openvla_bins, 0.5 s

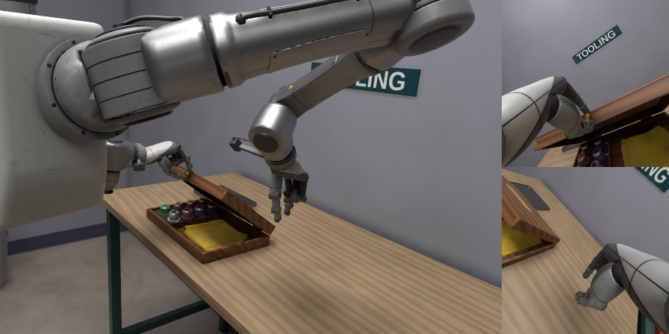R 72 103 917, -7 96 26, 54 -18 82, 18, tips 15 27 134, 17 75 135, 7 47 80, -11 43 71. L -190 18 1181, 48 65 59, -55 75 -37, 4, tips 16 -36 134, 18 -63 135, 7 -49 68, -11 -46 60. Base. Camera 534, 7 -96 -26

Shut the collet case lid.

128 128 128 128 128 128 44 128 128 128 128 128 128 128 128 128 128 128 128 97 187 123 153 138 95 0 128 128 128 128 128 128 128 128 128 128 128 128 128 128 128
